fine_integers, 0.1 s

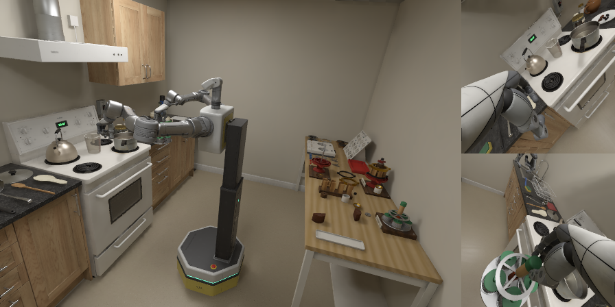R 529 -113 1228, 0 0 -100, 62 78 0, 22, tips 15 29 134, 26 68 135, 7 65 135, -11 46 60. L 589 395 1242, 1 0 -100, -96 30 -1, 17, tips 16 -28 122, 18 -74 124, 7 -47 80, -11 -44 71. Base. Camera -448 1562 1772, 21 -90 -37, -96 -26 9
52941,-11296,122813,10307,29632,-1,2170,1498,2869,13391,2551,6827,13520,691,6491,13519,-1117,4646,6011,58857,39521,124198,-18622,25256,-76,1658,1594,-2754,12173,1767,-7384,12375,670,-4679,7995,-1080,-4365,7126,0,0,0

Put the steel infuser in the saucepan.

53245,-11378,122858,10311,29654,-8,648,698,6169,12191,2243,4918,12798,592,5114,12883,-1115,4621,5985,59149,39430,124087,-18628,25272,-50,1655,1607,-2845,12244,1755,-7429,12372,713,-4678,8000,-1083,-4368,7089,3689,-263,-16
